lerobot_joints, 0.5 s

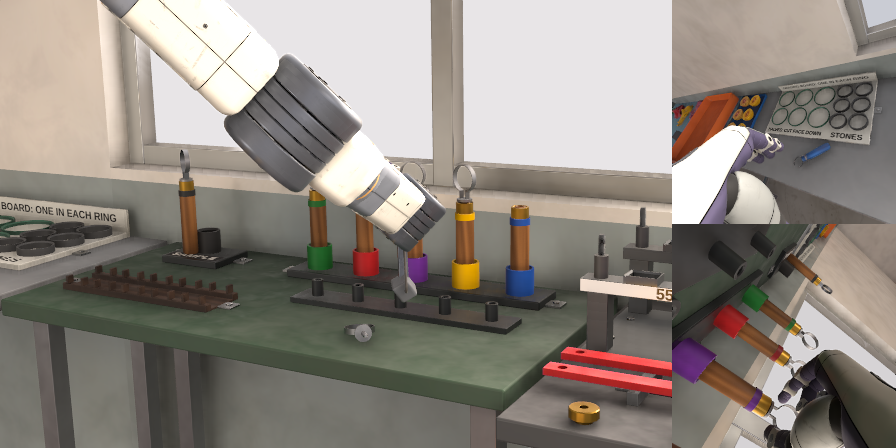R joints -23 40 22 67 -1 33 -44, 427 -691 942, 70 -72 -2, 72 70 0, 14, tips 16 26 124, 15 67 126, 6 44 73, -10 40 65, -22 39 59. L joints 56 4 -45 93 17 -103 46, 610 -5 1147, 0 0 -100, -100 0 0, 96, tips 15 12 123, 21 -106 124, 4 -106 125, -13 -107 122, -28 -104 102. Torso joints 843. Base. Camera -955 -277 1220, 95 -21 -22, -23 -97 -3
{"right_j1.pos": -23.4, "right_j2.pos": 40.5, "right_j3.pos": 21.8, "right_j4.pos": 67.4, "right_j5.pos": -0.8, "right_j6.pos": 33.4, "right_j7.pos": -44.1, "right_grip.pos": 15, "right_thumb_x.pos": 15.5, "right_thumb_y.pos": 26.1, "right_thumb_z.pos": 124.4, "right_index_x.pos": 15.4, "right_index_y.pos": 67.5, "right_index_z.pos": 125.8, "right_middle_x.pos": 6.5, "right_middle_y.pos": 43.6, "right_middle_z.pos": 73.4, "right_ring_x.pos": -9.5, "right_ring_y.pos": 39.8, "right_ring_z.pos": 65.4, "right_little_x.pos": -21.5, "right_little_y.pos": 39.1, "right_little_z.pos": 59.2, "left_j1.pos": 56.1, "left_j2.pos": 4.1, "left_j3.pos": -44.8, "left_j4.pos": 92.6, "left_j5.pos": 16.7, "left_j6.pos": -103.1, "left_j7.pos": 46.4, "left_grip.pos": 100, "left_thumb_x.pos": 15.0, "left_thumb_y.pos": 12.0, "left_thumb_z.pos": 123.1, "left_index_x.pos": 21.1, "left_index_y.pos": -105.6, "left_index_z.pos": 124.2, "left_middle_x.pos": 4.0, "left_middle_y.pos": -106.2, "left_middle_z.pos": 125.3, "left_ring_x.pos": -12.6, "left_ring_y.pos": -106.9, "left_ring_z.pos": 121.5, "left_little_x.pos": -28.2, "left_little_y.pos": -104.4, "left_little_z.pos": 102.2, "t1.pos": 842.8, "forward.pos": 0.0, "left.pos": 0.0, "turn_left.pos": 0.0}

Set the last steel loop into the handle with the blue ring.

{"right_j1.pos": -35.9, "right_j2.pos": 45.5, "right_j3.pos": 27.3, "right_j4.pos": 81.7, "right_j5.pos": 7.1, "right_j6.pos": 9.0, "right_j7.pos": -31.3, "right_grip.pos": 14, "right_thumb_x.pos": 15.5, "right_thumb_y.pos": 26.5, "right_thumb_z.pos": 124.4, "right_index_x.pos": 15.5, "right_index_y.pos": 67.7, "right_index_z.pos": 125.7, "right_middle_x.pos": 6.5, "right_middle_y.pos": 43.7, "right_middle_z.pos": 74.2, "right_ring_x.pos": -9.5, "right_ring_y.pos": 39.7, "right_ring_z.pos": 65.5, "right_little_x.pos": -21.4, "right_little_y.pos": 39.2, "right_little_z.pos": 59.4, "left_j1.pos": 56.1, "left_j2.pos": 4.1, "left_j3.pos": -44.8, "left_j4.pos": 92.6, "left_j5.pos": 16.7, "left_j6.pos": -103.1, "left_j7.pos": 46.4, "left_grip.pos": 100, "left_thumb_x.pos": 15.0, "left_thumb_y.pos": 12.0, "left_thumb_z.pos": 123.1, "left_index_x.pos": 21.1, "left_index_y.pos": -105.6, "left_index_z.pos": 124.2, "left_middle_x.pos": 4.0, "left_middle_y.pos": -106.2, "left_middle_z.pos": 125.3, "left_ring_x.pos": -12.6, "left_ring_y.pos": -106.9, "left_ring_z.pos": 121.5, "left_little_x.pos": -28.2, "left_little_y.pos": -104.4, "left_little_z.pos": 102.2, "t1.pos": 842.8, "forward.pos": 0.0, "left.pos": 0.0, "turn_left.pos": 0.0}
